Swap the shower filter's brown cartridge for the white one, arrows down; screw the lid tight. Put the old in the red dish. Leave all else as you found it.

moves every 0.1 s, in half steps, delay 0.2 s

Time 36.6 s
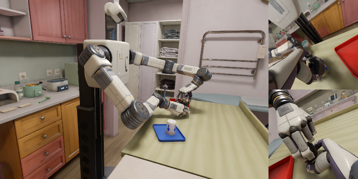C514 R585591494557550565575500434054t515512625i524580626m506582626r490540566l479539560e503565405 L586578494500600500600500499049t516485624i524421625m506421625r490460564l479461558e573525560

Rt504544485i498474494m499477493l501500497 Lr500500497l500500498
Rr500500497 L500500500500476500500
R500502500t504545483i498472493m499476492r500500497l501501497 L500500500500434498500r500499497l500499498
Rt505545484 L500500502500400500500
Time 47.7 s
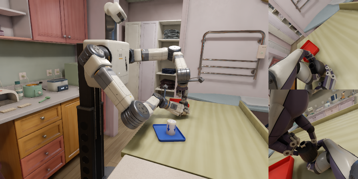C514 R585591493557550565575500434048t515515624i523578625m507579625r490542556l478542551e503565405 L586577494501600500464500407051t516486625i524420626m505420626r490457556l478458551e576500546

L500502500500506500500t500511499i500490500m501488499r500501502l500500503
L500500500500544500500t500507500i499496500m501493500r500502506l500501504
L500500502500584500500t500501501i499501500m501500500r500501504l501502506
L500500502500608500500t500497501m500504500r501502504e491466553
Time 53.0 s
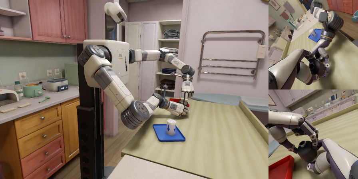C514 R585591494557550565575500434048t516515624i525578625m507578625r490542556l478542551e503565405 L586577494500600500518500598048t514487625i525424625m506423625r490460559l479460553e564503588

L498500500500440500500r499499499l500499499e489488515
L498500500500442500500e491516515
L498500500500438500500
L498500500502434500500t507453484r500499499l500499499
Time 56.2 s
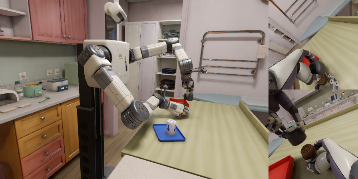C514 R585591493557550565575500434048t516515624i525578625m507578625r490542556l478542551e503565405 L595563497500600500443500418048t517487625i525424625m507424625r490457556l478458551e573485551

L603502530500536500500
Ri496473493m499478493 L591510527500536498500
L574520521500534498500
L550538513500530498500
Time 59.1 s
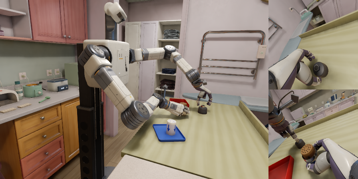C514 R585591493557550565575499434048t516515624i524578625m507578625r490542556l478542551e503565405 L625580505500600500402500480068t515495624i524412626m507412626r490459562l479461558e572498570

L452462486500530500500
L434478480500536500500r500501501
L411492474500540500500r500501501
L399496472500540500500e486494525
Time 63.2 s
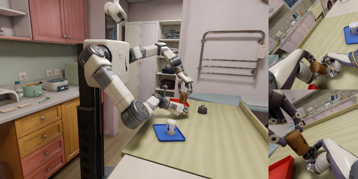C514 R585591493557550565575500434048t516515624i524578625m507578625r490542556l478542551e503565405 L586561497500600500437499577037t515481624i524428626m506428625r491459558l479460553e558491594

L511496573500538500500m500516494r499499499l500499499e447524557
L509500577500538500500e447530553
L510500581500540500500e450530545
L510500579500540500500r500499499
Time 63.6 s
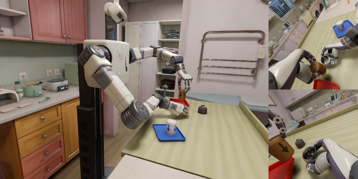C514 R585591493557550565575500434048t516515624i524578625m507578625r490542556l478542551e503565405 L588560511500600500458500591037t515480624i524428626m506428625r490458557l478459551e548496606

L509504571500540500500
L510508561500538500500
L509520549502536500500
L506532540502532500500
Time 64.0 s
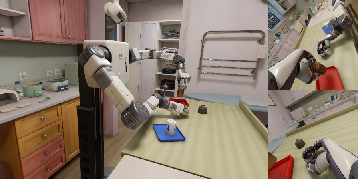C514 R585591493557550565575500434048t516515624i524578625m507578625r490542556l478542551e503565405 L589560526500600499484500599037t515480624i524428626m506428625r490458556l478458551e539501614

L502542526500528500500
L501544514500524500500
L500534502502516500500
L502520500502510500500
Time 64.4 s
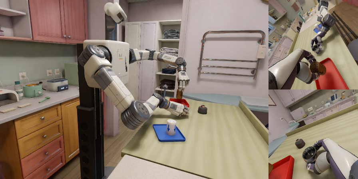C514 R585591493557550565575500434048t516515624i524578625m507578625r490542556l478542551e503565405 L590567533500600499505501600037t515480624i524428626m506428625r490457556l478458551e539503614

hold
L500502500
L500500500
hold
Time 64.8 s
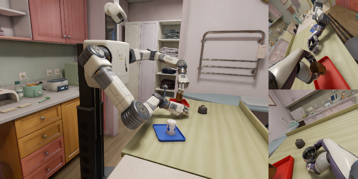C514 R585591493557550565575500434048t516515624i524578625m507578625r490542556l478542551e503565405 L591570533500600500511500599037t515480624i524428626m506428625r490457556l478458551e541503613

hold
L502516502
L502530502
L500544502
L502544500
L500538500
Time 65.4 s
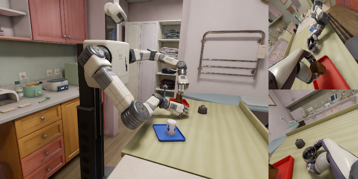C514 R585591493557550565575500434048t516515624i524578625m507578625r490542556l478542551e503565405 L591573534500600500511500599037t515480624i524428626m506428625r490457556l478458551e542504612

L502528500
L500516500
hold
L500502500
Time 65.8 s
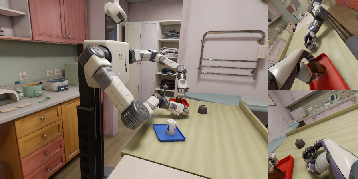C514 R585591493557550565575500434048t516515624i524578625m507578625r490542556l478542551e503565405 L591581534500600500511500599037t515480624i524428626m506428625r490457556l478458551e543505611

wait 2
Lt502483497i499508499m500508498
Lt500499500i500500501m500501500
Lt500502500i500498500m500498500
Lt500504500i500496500m500496500
Lt500509500i500490499m500490500r500501502l500501501
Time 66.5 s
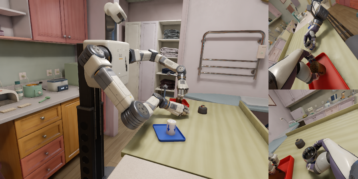C514 R585591493557550565575500434048t516515624i524578625m507578625r490542556l478542551e503565405 L591582533500600500511500599039t516482625i524428626m506428625r490457556l478458551e543505611

L502498500t500510499i500488499m500487499r500502506l500500503
L502482500t500506500i499492500m500492500r500501505l500501503
L500460500l501502505
L500434500r500500502l501502504
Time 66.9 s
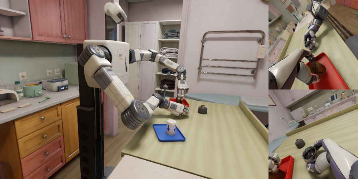C514 R585591493557550565575500434048t516515624i524578625m507578625r490542556l478542551e503565405 L591582534500600500511500599057t516490624i524418625m506418625r490459558l478459552e543505611

L500416502t500499500r500500502l500500503
L502406500r500500502l500500502
L502406500r500500502
L500408500r500500502l501500501
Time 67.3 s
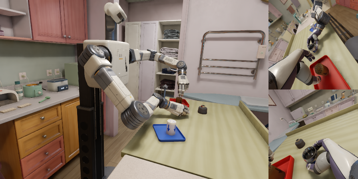C514 R585591493557550565575500434048t516515624i524578625m507578625r490542556l478542551e503565405 L591570534500600500511500599062t515492625i523415626m506415625r490459562l478461557e541504613

L500408500r500500502l501500501
L500414498
L497424490500498500500r500501501e505478493
L489444465
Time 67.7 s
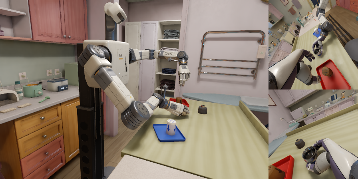C514 R585591493557550565575500434048t516515624i524578625m507578625r490542556l478542551e503565405 L591551534500600500511500599062t516491624i523415626m506415625r490459565l479461559e539502614

L476462436
L467480411
L462492399
L460500393e546464453
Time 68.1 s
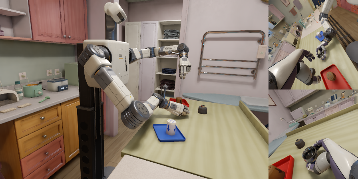C514 R585591494557550565575500434048t515515624i524578625m507578625r490542556l478542551e503565405 L588539527501600500510500599062t516491624i523415626m506415625r490460566l479461559e541498612

L460502393
L460500393
L460500395
L460500395e545462429
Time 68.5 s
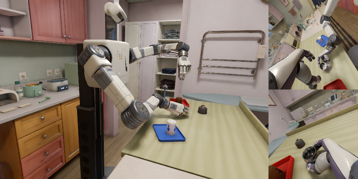C514 R585591494557550565575500434048t515515624i524578625m507578625r490542556l478542551e503565405 L580538506500600501510499599062t516491624i523415626m506415625r490460566l479461559e550491603

L460502395498498500500e544458417
L460500395e540458414
L462500395e537462408
L462500395e533464400
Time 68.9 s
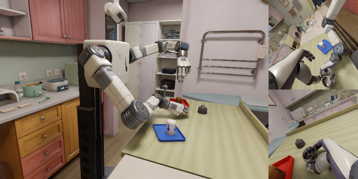C514 R585591493557550565575500434048t515515624i524578625m507578625r490542556l478542551e503565405 L572538485500600501510499599062t516491624i523415626m506415625r490460566l479461559e560484588

L460500395e526464397
L460500393e520466394
L460500393e514472390
L460500395e506474391
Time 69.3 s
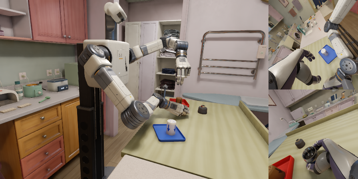C514 R585591494557550565575500434048t515515624i524578625m507578625r490542556l478542551e503565405 L564538464500600501510499600062t516491624i523415626m506415625r490460566l479461559e567476569

L460502395e499476390
L462506399e494482392
L465516407e490492400
L475532432
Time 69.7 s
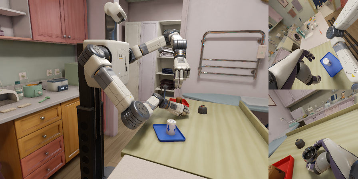C514 R585591494557550565575500434048t515515624i524578625m507578625r490542556l478542551e503565405 L556538443500600500510500600062t516491624i523415626m506415625r490460566l479461559e568470546

L486552461500498500500
L497578486
L500598498
L502608502e520560480
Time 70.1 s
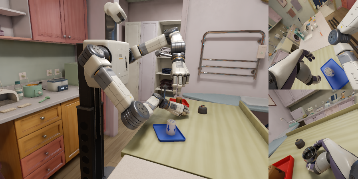C514 R585591493557550565575500434048t516515624i524578625m507578625r490542556l478542551e503565405 L550544428500600501509499600062t516491624i523415626m506415625r490460566l479461559e567471529

L500606500e527582487
L500582500e522572494
L502556500e514556497
L502530500e511540505
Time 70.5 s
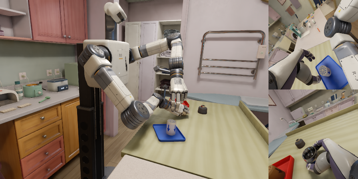C514 R585591493557550565575500434048t515515624i524578625m507578625r490542556l478542551e503565405 L550564428500600501509499600062t516491624i523415626m506415625r490460566l479461559e571482525

L500516500e509530507
hold
L502502500
hold
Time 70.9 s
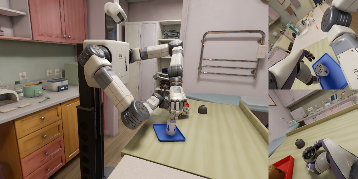C514 R585591494557550565575500434048t515515624i524578625m507578625r490542556l478542551e503565405 L550572428500600500509500600062t516491624i523415626m506415625r490460566l479461559e573492525

hold
hold
L500510500
L500522500
L500534500
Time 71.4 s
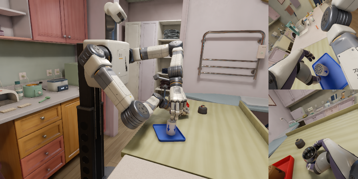C514 R585591494557550565575500434048t515515624i524578625m507578625r490542556l478542551e503565405 L550572428500600500509500600062t516491624i523415626m506415625r490460566l479461559e573492525

L500536500
L500534500
L500526500
L500516500
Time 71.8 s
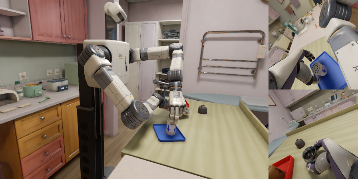C514 R585591493557550565575500434048t515515624i524578625m507578625r490542556l478542551e503565405 L550579428500600500509500600062t516491624i523415626m506415625r490460566l479461559e574496524

L500508500
hold
Rt504546483
hold
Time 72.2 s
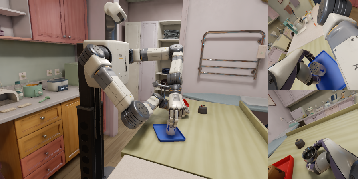C514 R585591494557550565575500434048t515515624i524578625m507578625r490542556l478542551e503565405 L550582428500600500509499600062t516491624i523415626m506415625r490460566l479461559e574498523

hold
Lt499495500i500503500m500505500
hold
Lt500495500i500503500m500505500
Lt500496500i500504500m500505500
Lt500496500i500504500m500505500
Lt500496500i500505500m500505500
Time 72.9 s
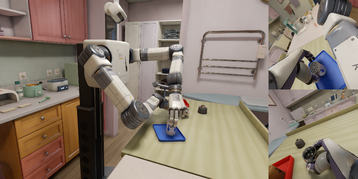C514 R585591493557550565575500434048t516515624i524578625m507578625r490542556l478542551e503565405 L550582428500600500509500600053t515487624i523418626m506420626r490460566l479461559e574498523

Lt500496500i500505500m500505500
Lt500496500i500506500m500505500
Lt500501500i500506500m500501500
Li500507500
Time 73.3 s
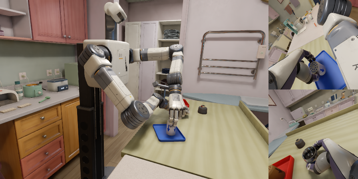C514 R585591493557550565575500434048t516515624i524578625m507578625r490542556l478542551e503565405 L550582428500600500509500600044t515483625i523423626m506426626r490460566l479461559e574498523

Lt500494499i500504499m500504499
Lt501480496i499507498m500509497r500499498l500500498
Lt502474494i499509497m500511496r500500497
Li499510498r500500497l501500497
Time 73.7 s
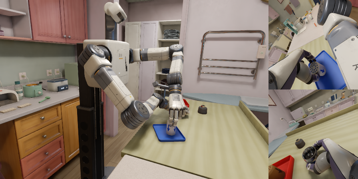C514 R585591493557550565575500434048t516515624i524578625m507578625r490542556l478542551e503565405 L550582428500600500509500600040t515484624i524429626m506428625r490460566l479461559e574498523

L500488500498496500500i499511498m500512497r500500497
L500468500498492500500t502477495r500500497l501499498
L502442500500484500500r500500497l500500498e497460510
L502420500502480500500e493442511
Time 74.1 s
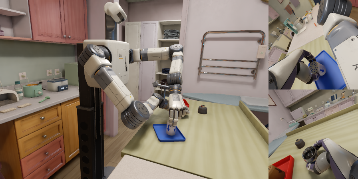C514 R585591493557550565575500434048t516515624i524578625m507578625r490542556l478542551e503565405 L550581428500600500508500600038t515481624i524428626m506428625r490460562l479461556e574498523

L500406500500476500500t502473494i499513497m499513496r500499497l500500498e489434511
L500400500500474500500t503470492i498514496m499515494l500499498e487434513
L505412508500474500500t503468491i498516496m499516494r500499498l500499498e488442519
L512430521500478500500r500499498l500499498e491454529
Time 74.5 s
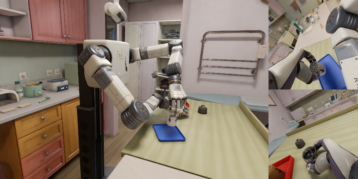C514 R585591493557550565575500434048t516515624i524578625m507578625r490542556l478542551e503565405 L550564428500600500493500600038t515481624i524429626m506428626r490459559l479460553e572485526

L525452546500476500500e497464551
L539472575500470502500r500499499l500499499e501474574
L551488596500468502500e501484592
L556496605502468500500
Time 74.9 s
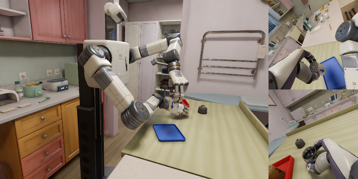C514 R585591493557550565575500434048t516515624i524578625m507578625r490542556l478542551e503565405 L552552432500600500478500598038t515481624i524429626m506428625r490458557l478459551e571479532

L556500605502468500500
L556500603500468500500
L556500605500468500500e484506602
L556500605502470500500e478506601
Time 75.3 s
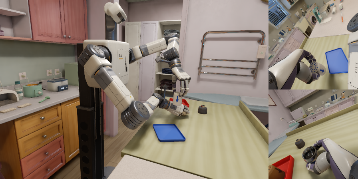C514 R585591493557550565575500434048t516515624i524578625m507578625r490542556l478542551e503565405 L562550452500600500457500590038t515481624i524429626m506428625r490458556l478458551e571477551

L554500605502470500500e471508597
L556500603502470500500e467514596
L556504601500468500500e464518590
L551512596500466500500
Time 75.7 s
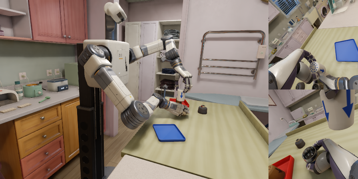C514 R585591493557550565575500434048t516515624i524578625m507578625r490542556l478542551e503565405 L573551473500600500438500579038t515481624i524429626m506428625r490458556l478458551e567479572

L542526576502468500500
L527544548502474500500
L512554521502482500500
L505552508500486500500
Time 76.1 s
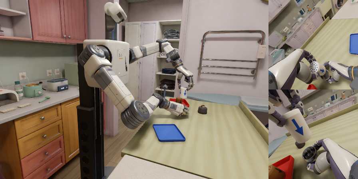C514 R585591494557550565575500434048t516515624i524578625m507578625r490542556l478542551e503565405 L584553492500600499422500562038t515481624i524429626m506428625r490458556l478458551e560484588

L502538500500490500500
L500522500500494500500e507504489
L500510500
L500504500
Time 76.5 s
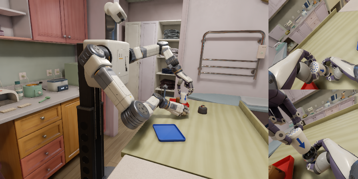C514 R585591494557550565575500434048t516515624i524578625m507578625r490542556l478542551e503565405 L585563495500600500416500554038t515481624i524429626m506428625r490458556l478458551e562489588

hold
hold
hold
L502510496502500500500
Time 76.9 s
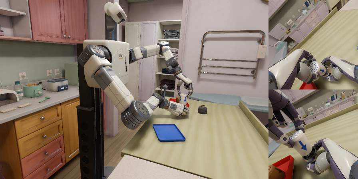C514 R585591494557550565575500434048t516515624i524578625m507578625r490542556l478542551e503565405 L585564495500600500415500553038t515481624i524429626m506428625r490458556l478458551e562489587

L501520494
L502526496
L500528498
L500532500
L500538500
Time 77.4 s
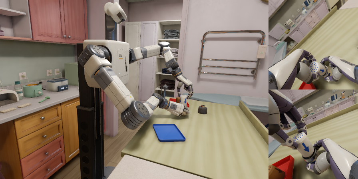C514 R585591493557550565575500434048t516515624i524578625m507578625r490542556l478542551e503565405 L585567494500600501415499553038t515481624i524429626m506428625r490458556l478458551e564490585

L502540500e509516489
L500538500
L500532500
L500524500
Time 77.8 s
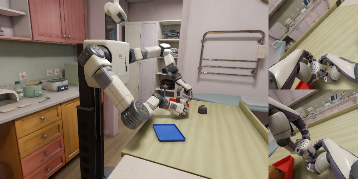C514 R585591494557550565575500434048t516515624i524578625m507578625r490542556l478542551e503565405 L585574494500600501415499553038t515481624i524429626m506428625r490458556l478458551e565494584

L502514500
L502506500
L500502500
hold
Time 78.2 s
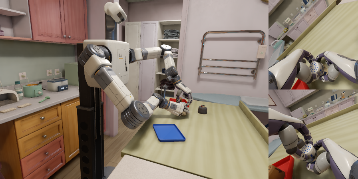C514 R585591494557550565575500434048t516515624i524578625m507578625r490542556l478542551e503565405 L585580494500600501415500553038t515481624i524429626m506428625r490458556l478458551e566497583

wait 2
Lt502483497i499508499m500508498
Lt501500500i500501500m500501500
Lt500502500i500498500m500498500
Lt500504500i500496500m500496500
Lt500508499i500489499m500490499r500501502l500501501
